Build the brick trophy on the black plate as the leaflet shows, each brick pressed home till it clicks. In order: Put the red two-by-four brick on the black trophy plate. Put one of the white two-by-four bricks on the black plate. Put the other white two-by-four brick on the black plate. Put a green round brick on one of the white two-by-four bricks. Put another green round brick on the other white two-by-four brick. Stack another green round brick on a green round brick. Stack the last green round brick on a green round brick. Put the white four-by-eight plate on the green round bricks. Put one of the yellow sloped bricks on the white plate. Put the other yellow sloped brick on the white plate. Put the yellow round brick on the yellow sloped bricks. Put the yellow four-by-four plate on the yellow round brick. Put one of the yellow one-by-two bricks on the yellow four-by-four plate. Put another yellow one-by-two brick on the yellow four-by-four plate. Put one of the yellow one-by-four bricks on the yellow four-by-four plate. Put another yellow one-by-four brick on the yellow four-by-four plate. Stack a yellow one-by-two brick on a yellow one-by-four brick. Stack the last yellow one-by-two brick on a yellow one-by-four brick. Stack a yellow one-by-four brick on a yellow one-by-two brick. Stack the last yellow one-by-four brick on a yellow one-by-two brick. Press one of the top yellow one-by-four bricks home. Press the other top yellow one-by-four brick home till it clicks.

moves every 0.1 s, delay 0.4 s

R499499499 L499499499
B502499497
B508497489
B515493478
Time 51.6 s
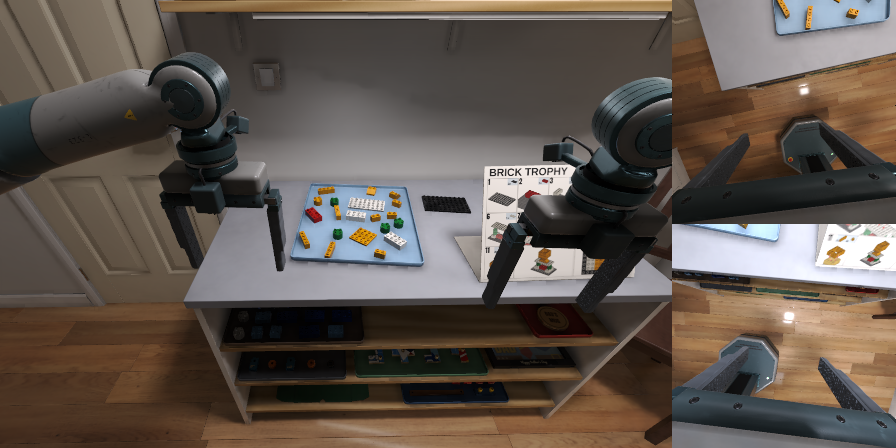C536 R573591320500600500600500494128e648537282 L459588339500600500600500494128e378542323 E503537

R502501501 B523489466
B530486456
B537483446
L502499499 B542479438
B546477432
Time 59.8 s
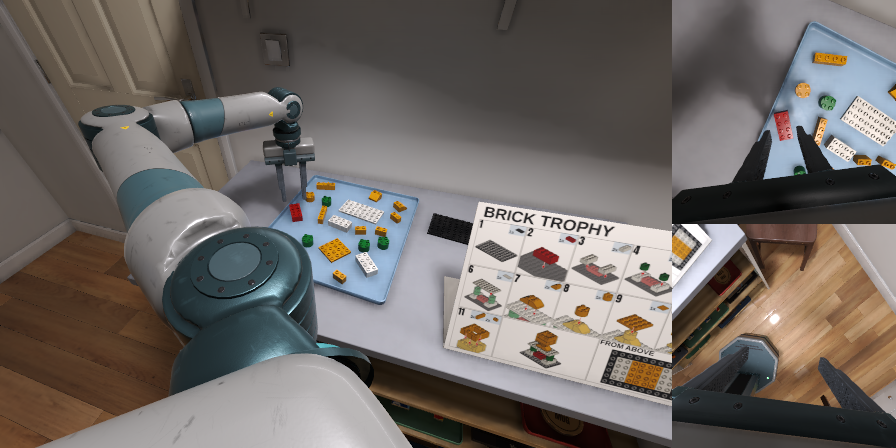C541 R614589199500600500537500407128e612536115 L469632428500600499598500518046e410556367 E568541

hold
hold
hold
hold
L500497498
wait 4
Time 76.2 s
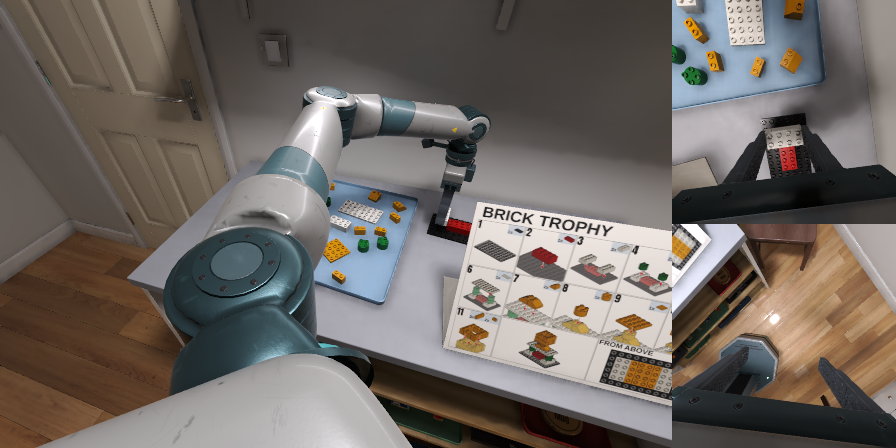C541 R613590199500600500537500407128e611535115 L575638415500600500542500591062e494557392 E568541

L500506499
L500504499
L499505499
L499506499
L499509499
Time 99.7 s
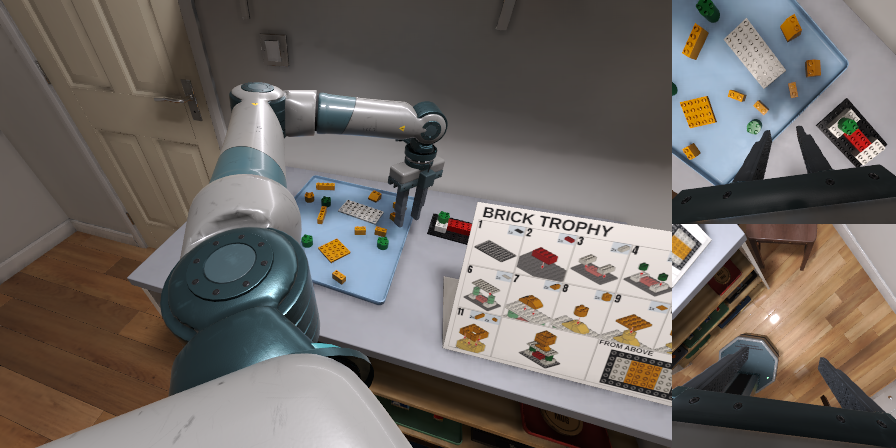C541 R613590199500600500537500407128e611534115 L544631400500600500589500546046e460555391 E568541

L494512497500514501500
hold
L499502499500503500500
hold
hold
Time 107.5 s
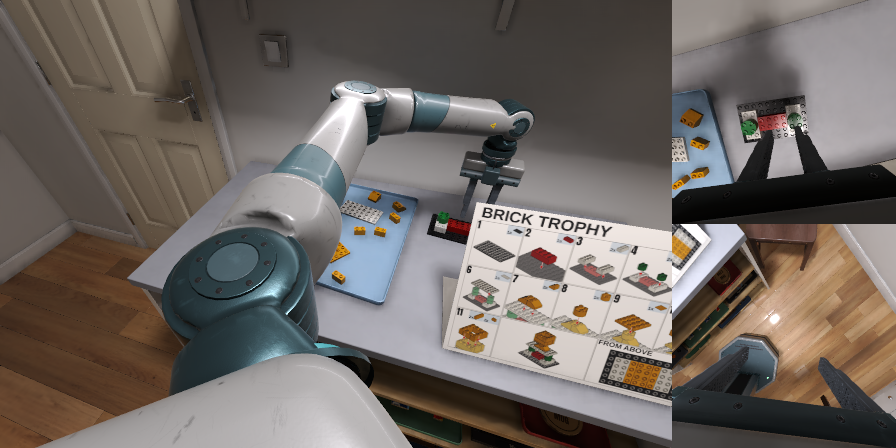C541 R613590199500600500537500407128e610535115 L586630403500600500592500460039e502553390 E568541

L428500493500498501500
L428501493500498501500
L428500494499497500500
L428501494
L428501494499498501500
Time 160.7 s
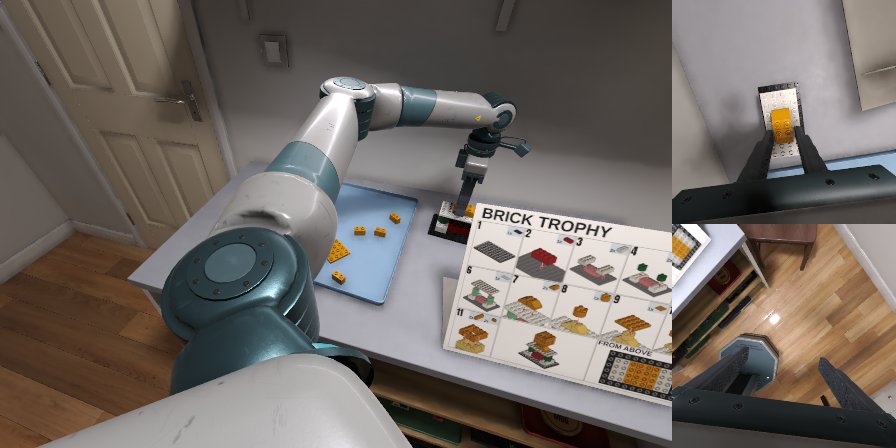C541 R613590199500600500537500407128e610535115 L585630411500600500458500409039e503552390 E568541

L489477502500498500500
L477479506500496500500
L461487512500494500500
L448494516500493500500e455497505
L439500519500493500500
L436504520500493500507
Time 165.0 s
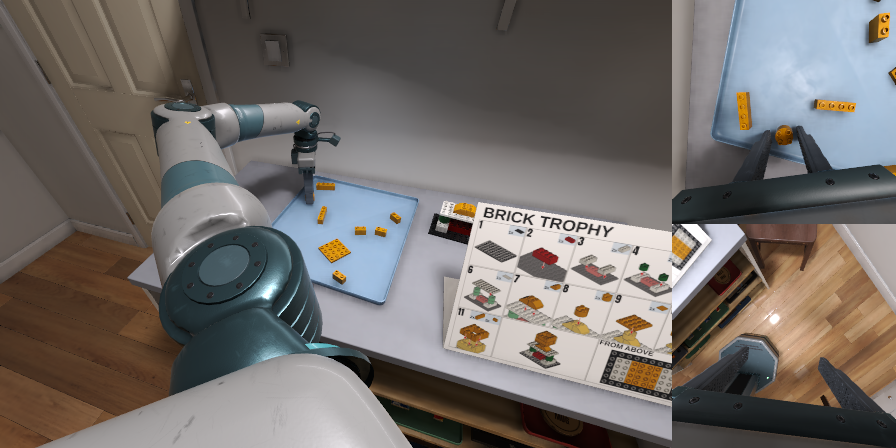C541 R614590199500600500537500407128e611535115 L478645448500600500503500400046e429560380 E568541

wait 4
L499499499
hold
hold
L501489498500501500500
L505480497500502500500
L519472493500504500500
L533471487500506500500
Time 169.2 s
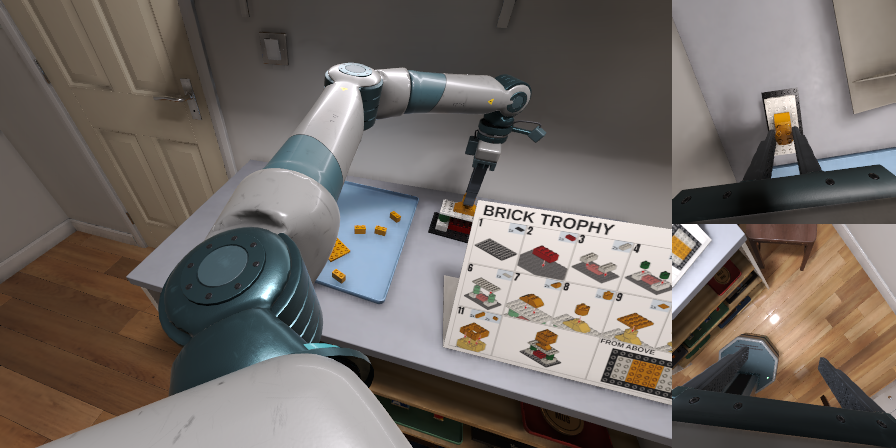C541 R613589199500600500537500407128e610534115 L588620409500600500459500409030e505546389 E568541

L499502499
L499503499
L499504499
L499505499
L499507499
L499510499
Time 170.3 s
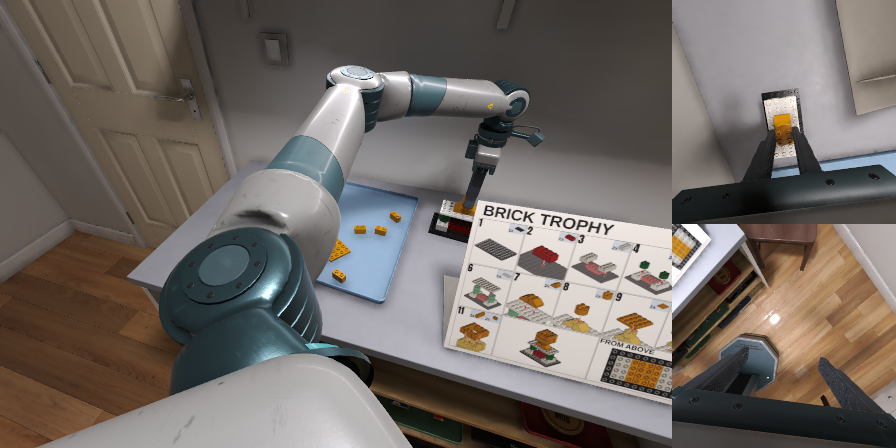C541 R613589199500600500537500407128e611534115 L589623410500600500459500409030e506548389 E568541

L499501499
L499500499
L499500499500500500510
L499500499500500500509
hold
hold
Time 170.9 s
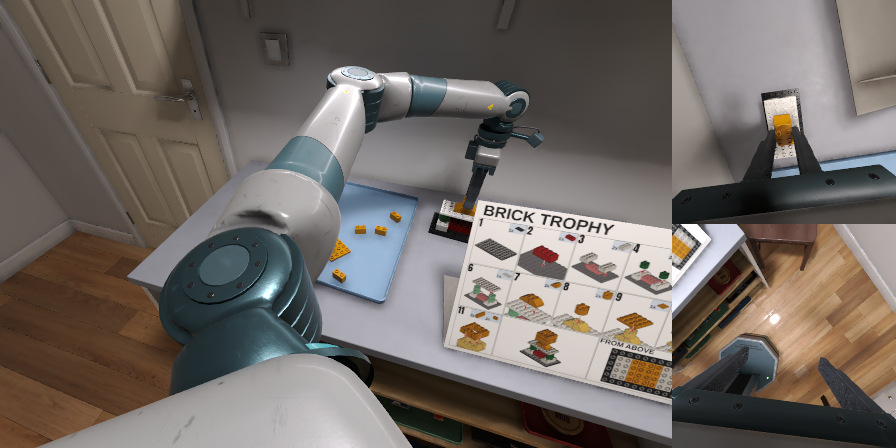C541 R613589199500600500537500407128e611534115 L589623409500600500459500409030e506548389 E568541

L499496499
L499489499
L497480499500501500500
L488476497500504500500
L475479494500507500500
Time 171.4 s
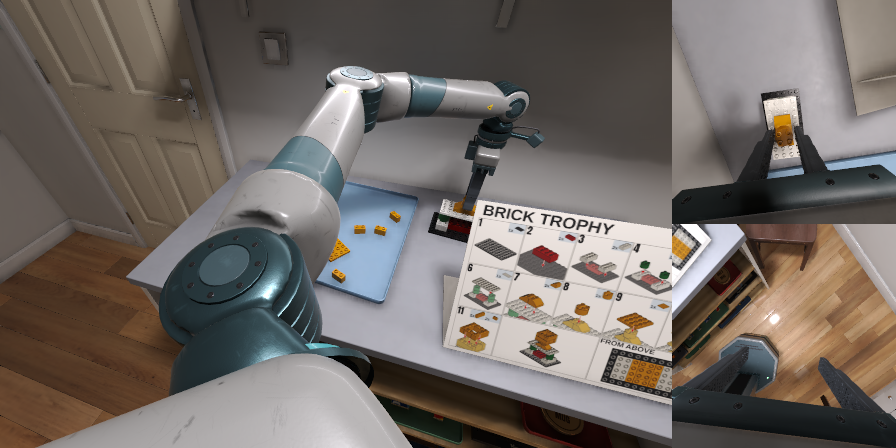C541 R613589199500600500537500407128e610534115 L589623409500600500459500409039e506548389 E568541

L458488490500508500500
L445497487500509500500
L436505484500510500500
L432510484499510500539e434507503
L431512483499510501500
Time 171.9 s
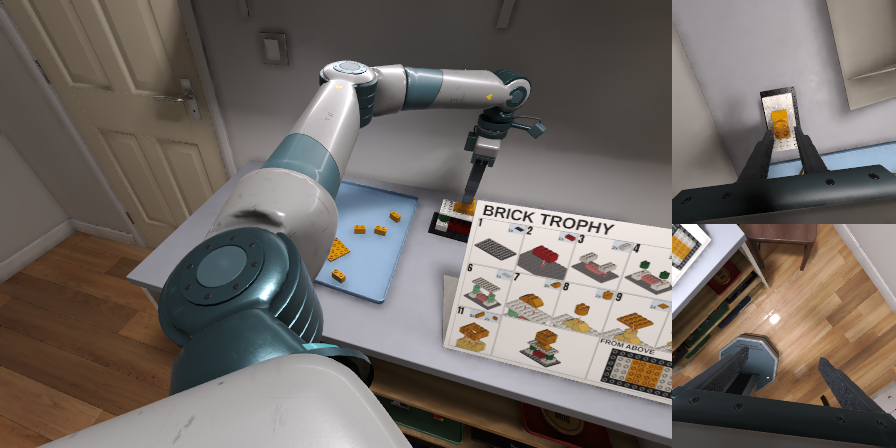C541 R613589199500600500537500407128e610534115 L584616408500600500454500411039e497545391 E568541

L431512483499510501500
L431512483499510501500
L431512483499510500500
L431512483500509500500
L431512483500509501500
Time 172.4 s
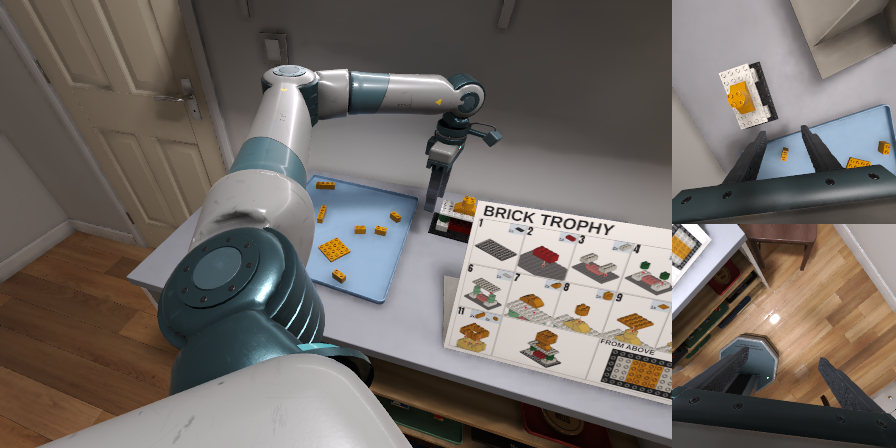C541 R613589199500600500537500407128e611534115 L557619402500600501442501419078e469550392 E568541

L431512483500510501500
L432512483499510501500
L433515483499510500500
L437518484499509500500e445513467
L448521487500510501500
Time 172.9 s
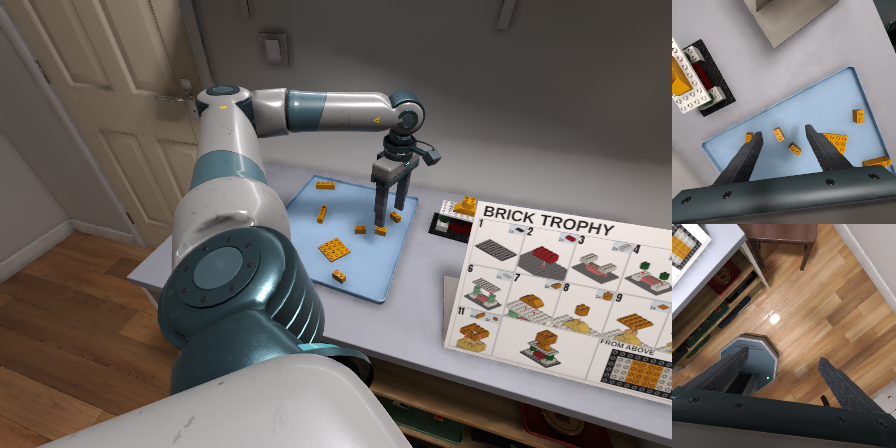C541 R613589199500600500537500407128e611534115 L531624397501600501432501427078e445556387 E568541

L463523490500509501500
L479521494500508501500
L490515497500505500500
L496508499500503500500
hold
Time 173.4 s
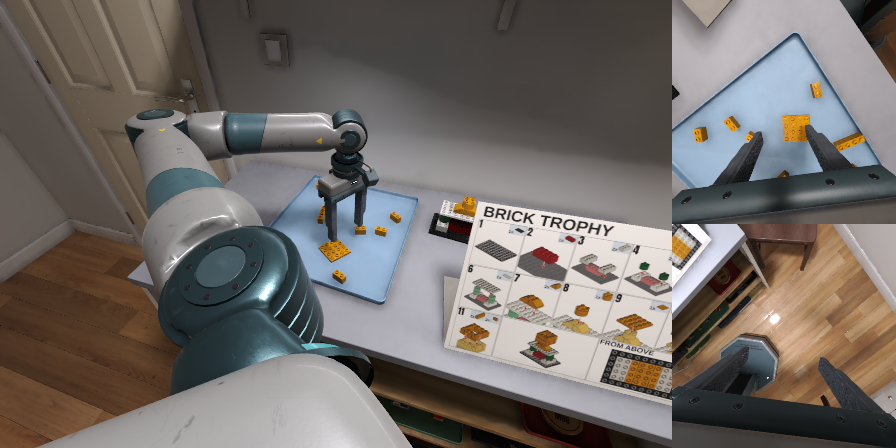C541 R614589199500600500537500407128e611534115 L502633390500600500421501439078e418562373 E568541

hold
hold
hold
L500503499
L500507498
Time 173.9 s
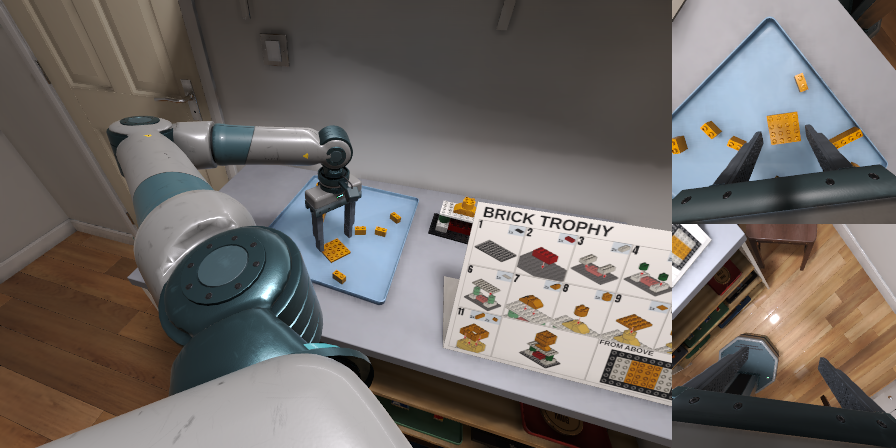C541 R614590199500600500537500407128e611534115 L498639390500600500417500444078e415562371 E568541

L500514498
L500519499
L499518499
L499513499e502504501
L499507499e502503501
hold
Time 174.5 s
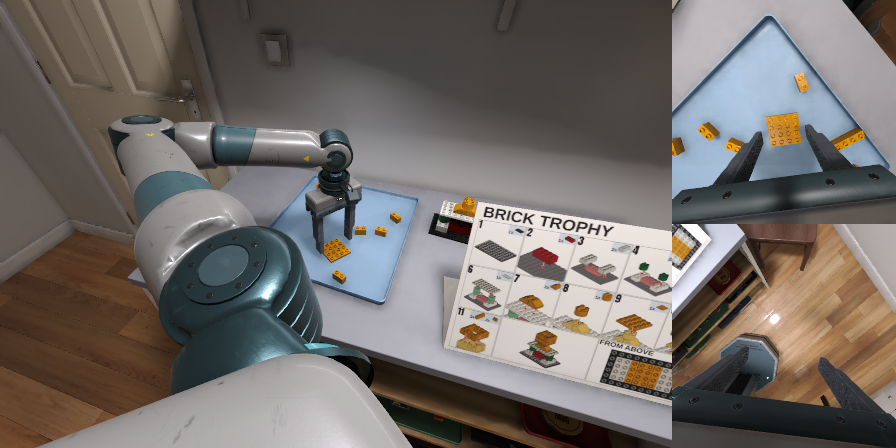C541 R614590199500600500537500407128e611534115 L498641389500600500417500444078e416562371 E568541

hold
L500498499500500500460
L500498499500500500460
L499499499500500500460
L499499499500500500490
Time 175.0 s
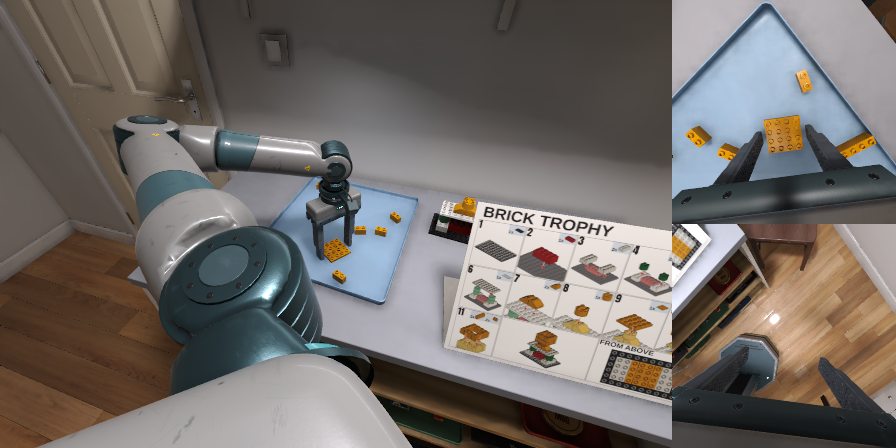C541 R614589199500600500537500407128e611534115 L498647389500600500417500444078e417562372 E568541

L499499499500500500490
L500499499500500500490
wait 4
L501490500500499500500
L505480500500497500500
L518471503500494500500
L533467507500492500500
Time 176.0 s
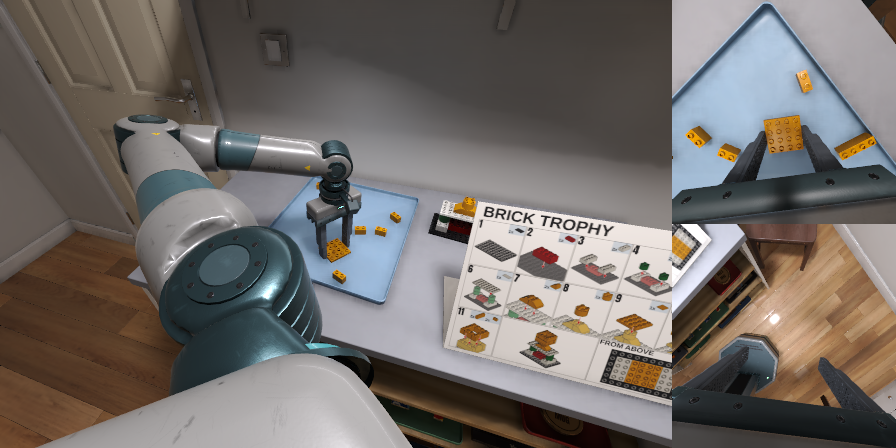C541 R614589199500600500537500407128e611534115 L498647389500600500417500444063e417562372 E568541

L548469511500491500500
L557473513500491500500
L562476513500491500500
L564478513501491500500
L564478513501490500500
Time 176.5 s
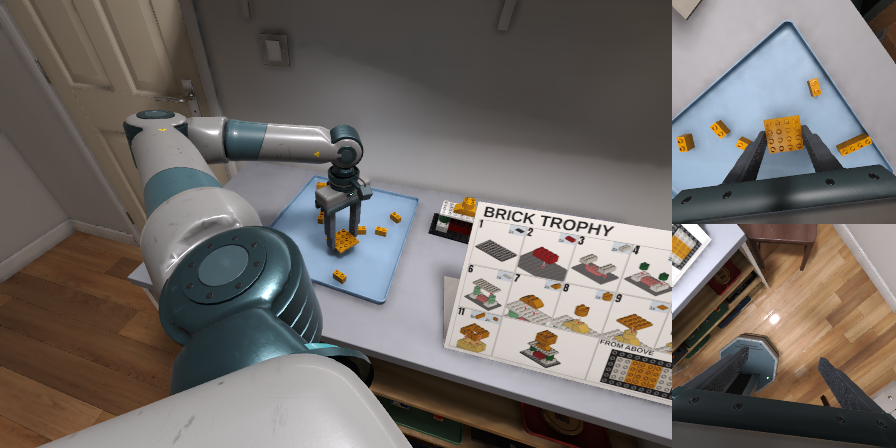C541 R614589199500600500537500407128e611534115 L508636392500600500422500437063e425560377 E568541

L564479514501490499500
Re500499500 L564479514501491499500e564484517
L564479514501491499500e565481513
L564478514501491499500
L564478514501490499500
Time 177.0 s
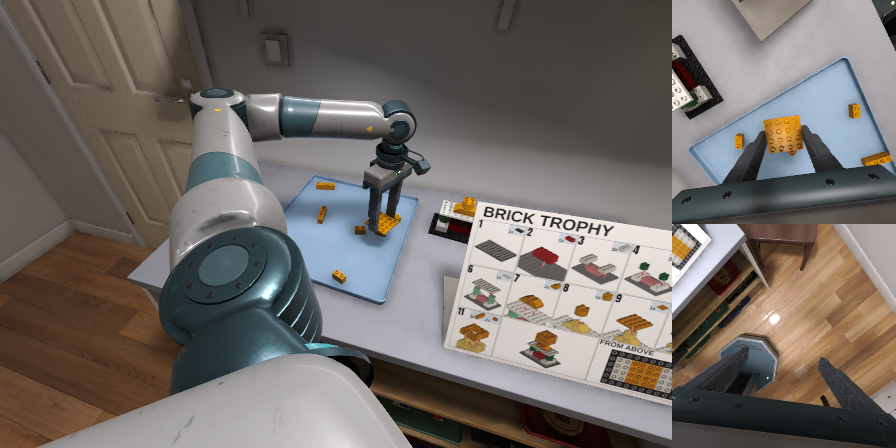C541 R613589199500600500537500407128e611534115 L535627397499600500432499427063e450555389 E568541

L564479514500491500500
L564480514501491500500
L563483513501491500500
L560487512501490499500
L549497510501490499500
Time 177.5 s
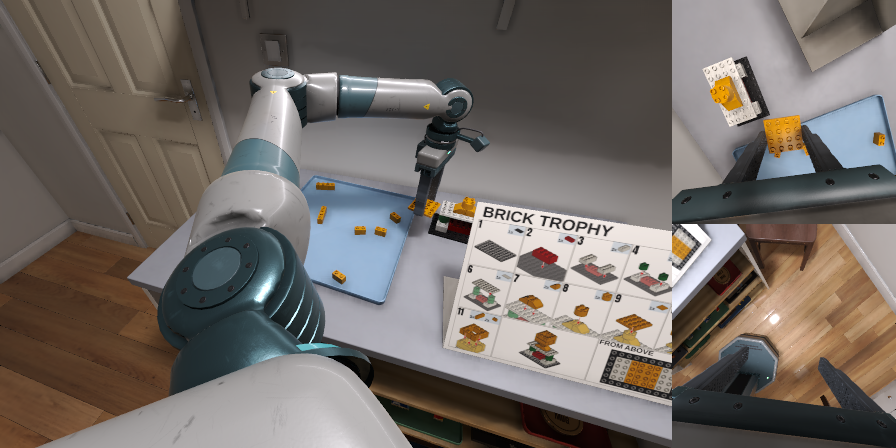C541 R613590199500600500537500407128e611534115 L559619403500600500442500419063e472549392 E568541

L537505508501491499500
L520511505501493499500
L508511502e512501497
L501507501e505501499
Le504498499
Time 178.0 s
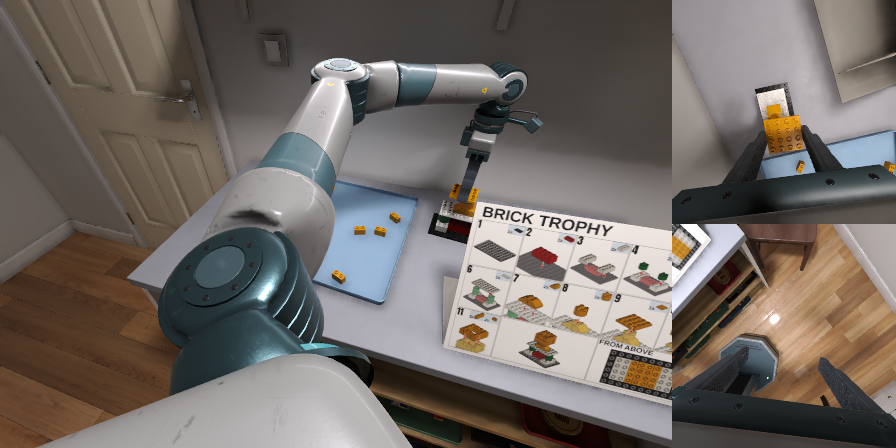C541 R613590199500600500537500407128e610534115 L584614408499600499454499411063e500545390 E568541

hold
hold
hold
hold
hold
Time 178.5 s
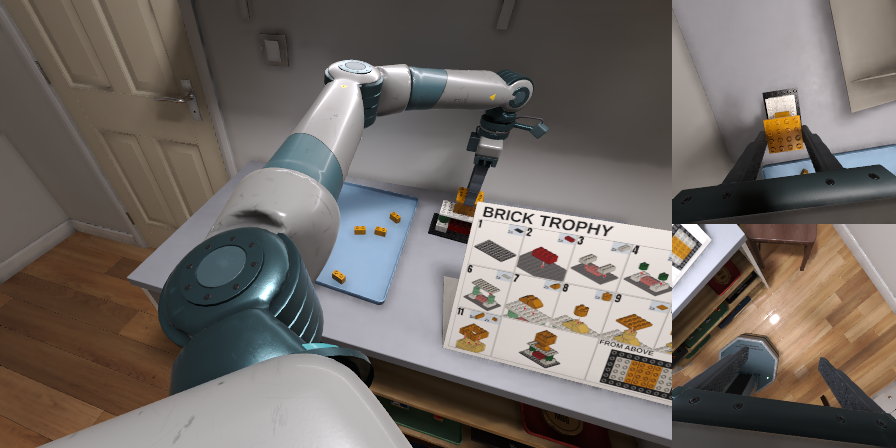C541 R613589199500600500537500407128e610534115 L588618409500600500458500409063e505545389 E568541

L500499498
hold
L500501498
L500502499
L499502499
L499502499
L499503499
L499505499
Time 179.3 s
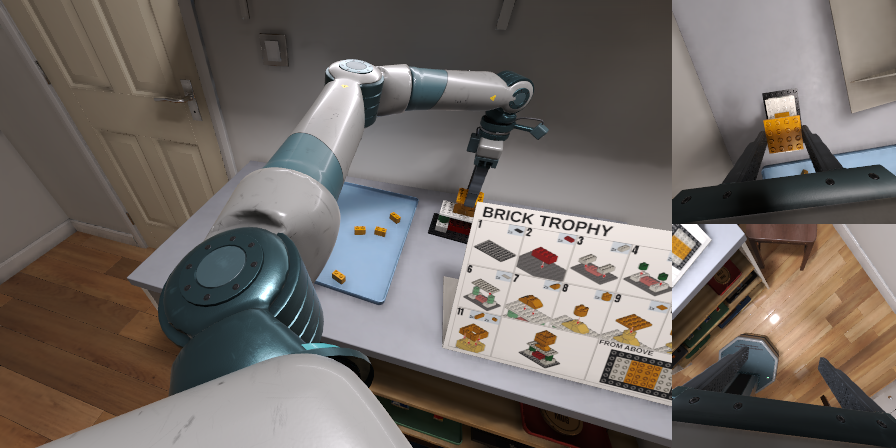C541 R613590199500600500537500407128e610534115 L589619409500600500458500409063e505545389 E568541

L499508499
L499511499
L499512500
L499510500
hold
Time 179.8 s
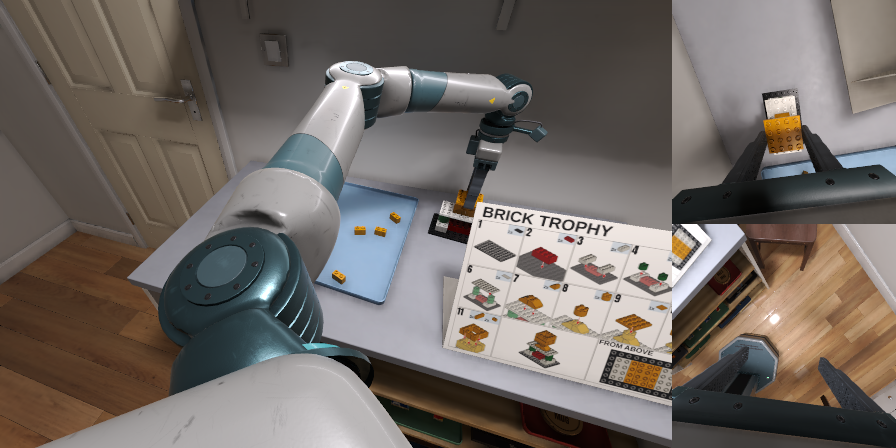C541 R613590199500600500537500407128e610534115 L589620409500600500458500409063e506546389 E568541

L499510500
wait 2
L499505500
L499501500
L499500500
L499500499500499500510
L499500499500499500508
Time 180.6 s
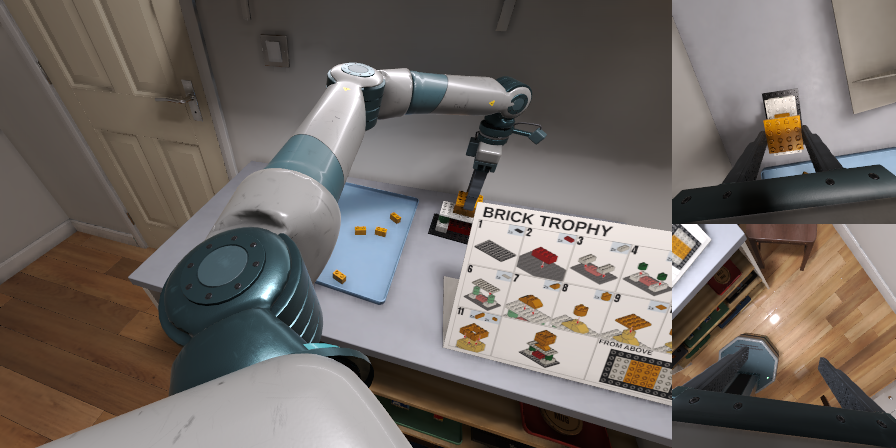C541 R613590199500600500537500407128e611534116 L589621410500600500458500409063e507546390 E568541

hold
hold
L499497499500501500500
L499490499500502500500
L497481499500504500500
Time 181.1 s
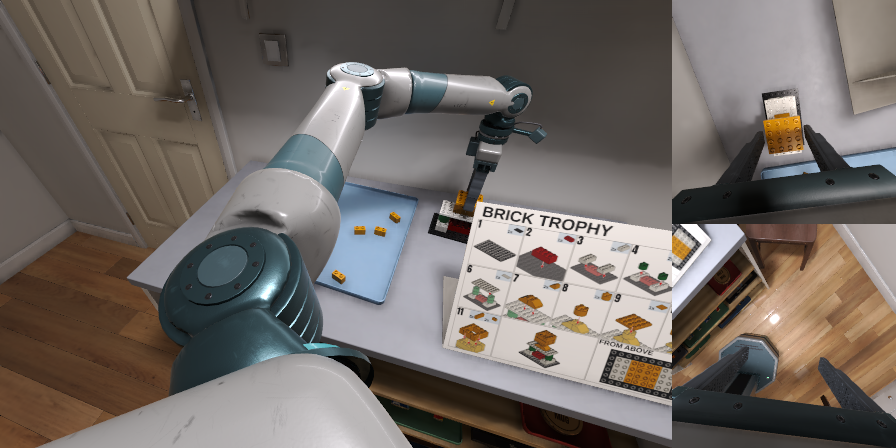C541 R613589199500600500537500407128e610534115 L589621409500600500459500409071e506546389 E568541

L488476499500509500500
L476477498500516500500
L459488498500520500500
L447498497500522500500
L439509497500522500500
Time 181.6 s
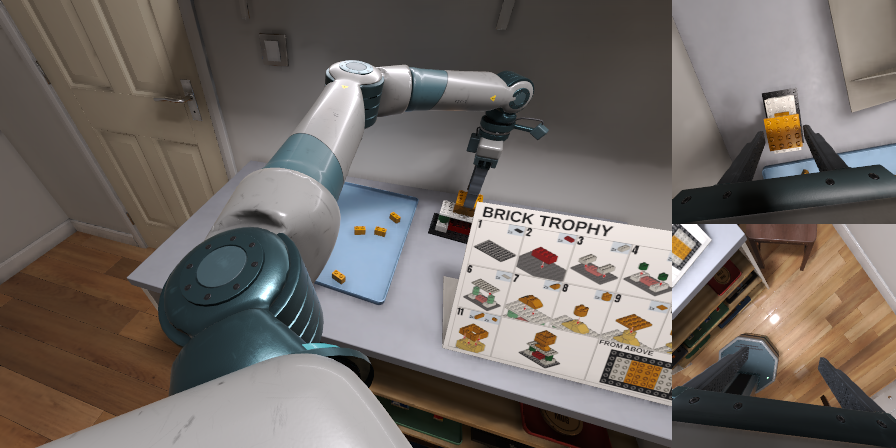C541 R613590199500600500537500407128e610534115 L588616409500600500454500411071e504545389 E568541

L437514496500523500475
L436517496500523500500
L436518496500523501500
L435518496499522501500
L436518496499522501500
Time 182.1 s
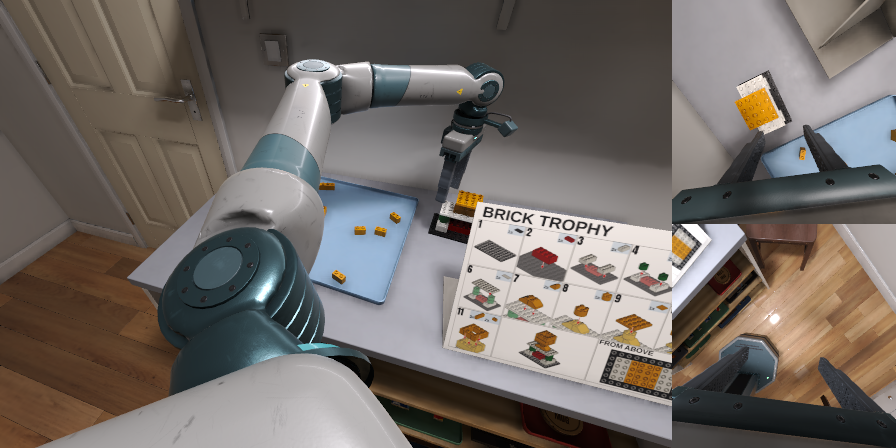C541 R613589199500600500537500407128e610534115 L567616409500600501429501430056e483547392 E568541

L436518496499522500500
L436519496500522500500
L439521497500522500500
L444524497500522500500
L456525497500523501500
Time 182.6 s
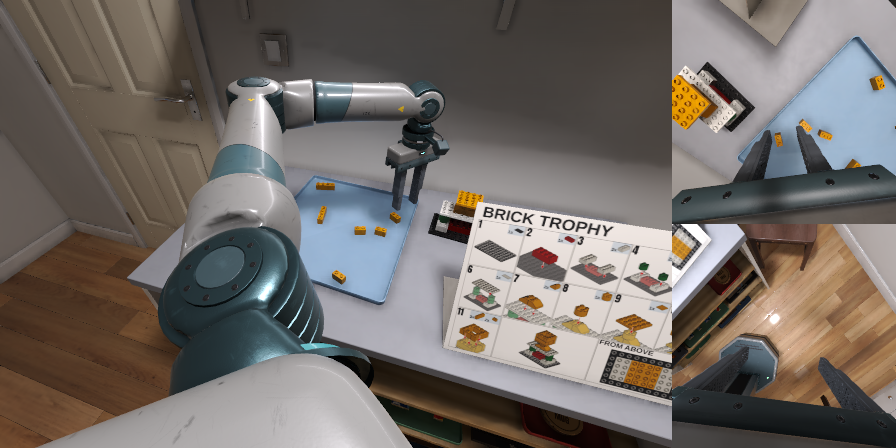C541 R613590199500600500537500407128e611534115 L540624408500600500410500457046e456553390 E568541

L469525497500522501500e478507490
L483520498500518500500e490506494
L493514499500512500500
L498507499
hold
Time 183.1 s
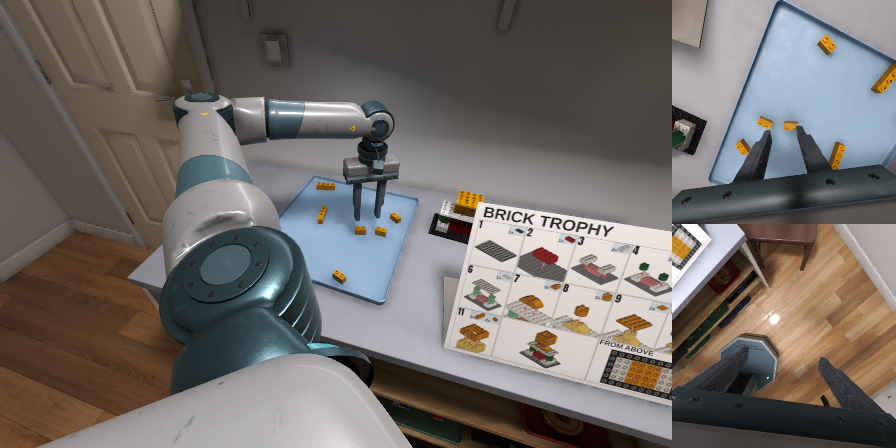C541 R613589199500600500537500407128e611534115 L518635407500600500401500489046e437557384 E568541

hold
hold
L500502499
L500506499500501500500
L500512498
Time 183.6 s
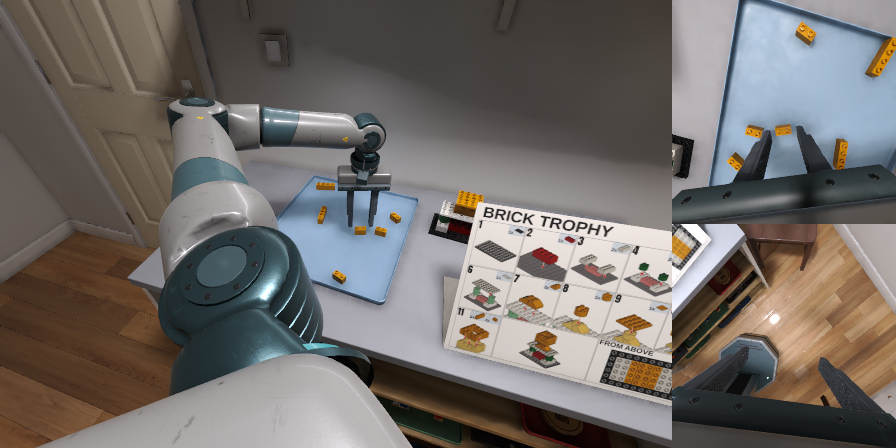C541 R613590199500600500537500407128e611534115 L516639407500600500400500500046e436558383 E568541

L499514498
L499513499
L499509499
L500505499
hold
hold
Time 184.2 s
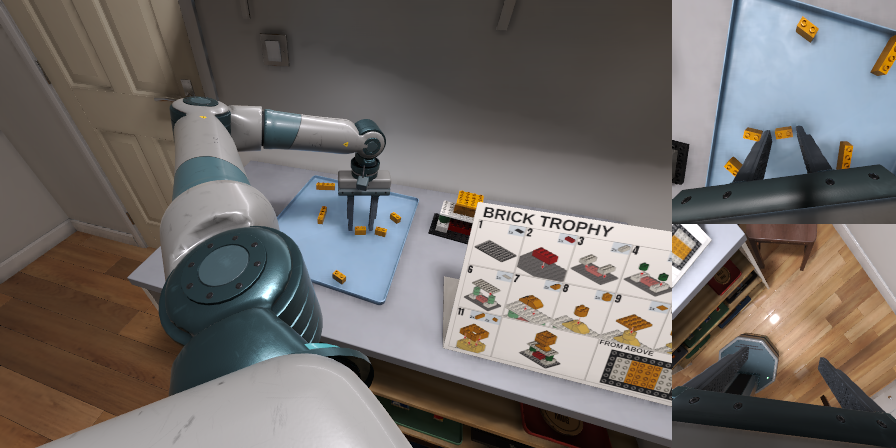C541 R613590199500600500537500407128e611534115 L516643407500600500400500501046e436558384 E568541

L499499499500500500460
L499498499500500500460
L499498499500500500469
hold
hold
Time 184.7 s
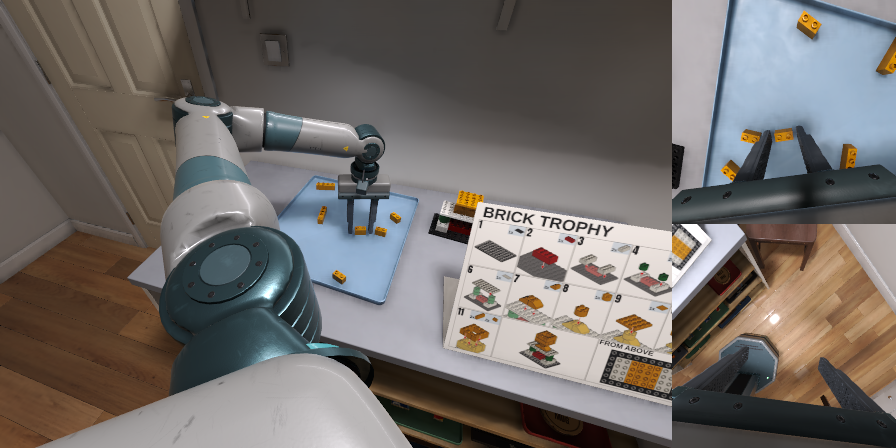C541 R613590199500600500537500407128e611534115 L517645407500600500400500501031e437558384 E568541

L500499499
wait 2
L500490499500497500500
L503481499500493500500
L513472500500487500500
L525468501500482500500
L539466502500479500500
L548467503500478500500
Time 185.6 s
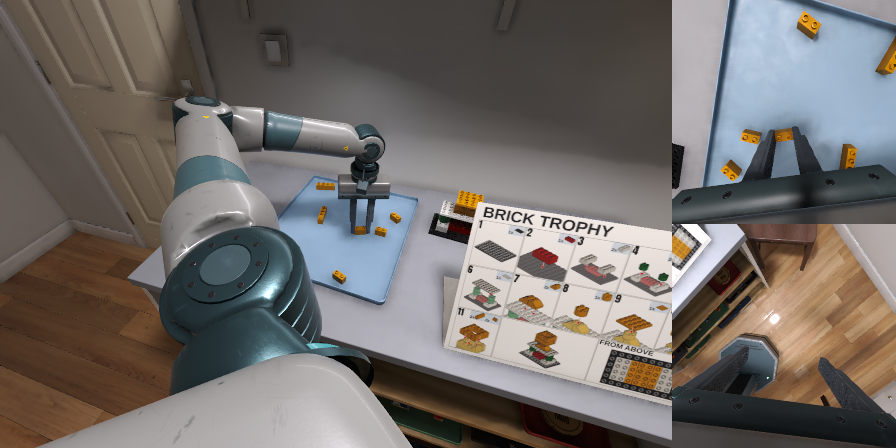C541 R613590199500600500537500407128e611534115 L517644407500600500400500499030e437558384 E568541

L553470504501478500500
L555472504501478500500
L555474503501478500500e555486512
L555474503500478500500e556483509
L556474503500478500500
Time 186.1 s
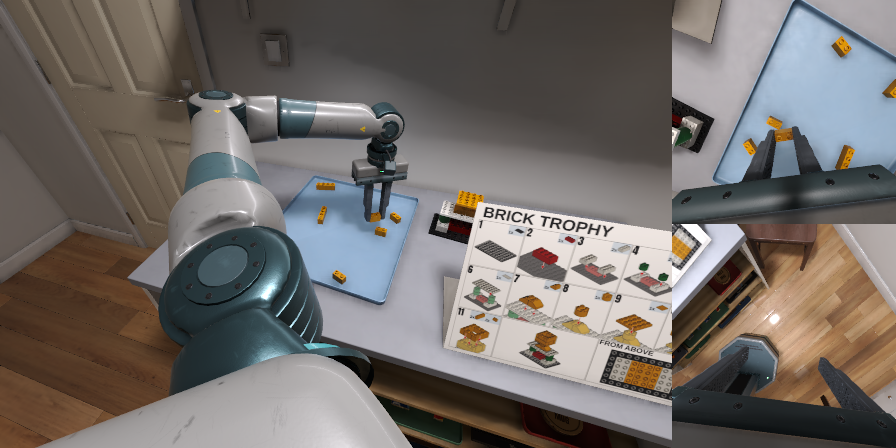C541 R613590199500600500537500407128e611534115 L530631408500600499404500472030e450555389 E568541

L556473504501478499500
L556473504501478499500
L556475504501478500500
L554479503500478500500
L550485503501478500500
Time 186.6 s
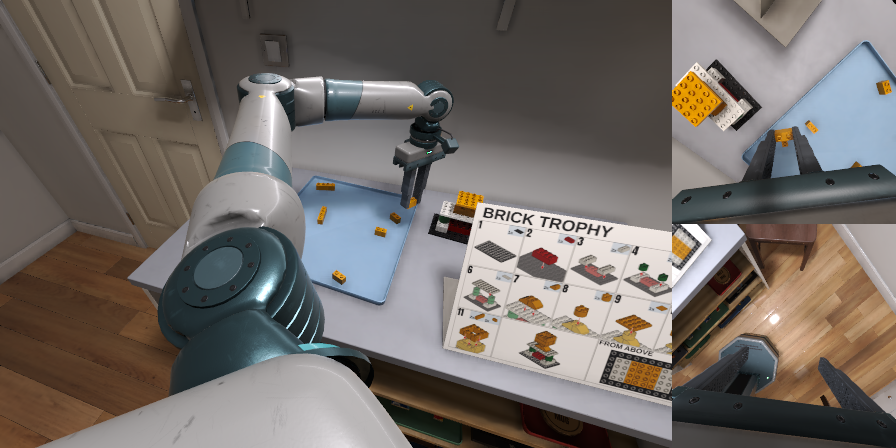C541 R613590199500600500537500407128e611534115 L552621409499600499417499445030e469550392 E568541

L539495502501478499500
L528504502501479499500
L515509501501484499500
L506509500500490500500
L502505499500495500500
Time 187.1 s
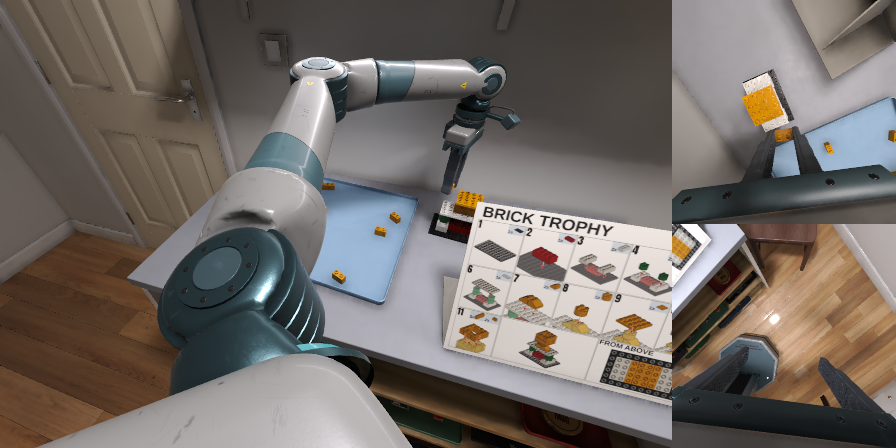C541 R613590199500600500537500407128e610534115 L577612411499600500442499419030e496544391 E568541

L500502499
hold
hold
hold
hold
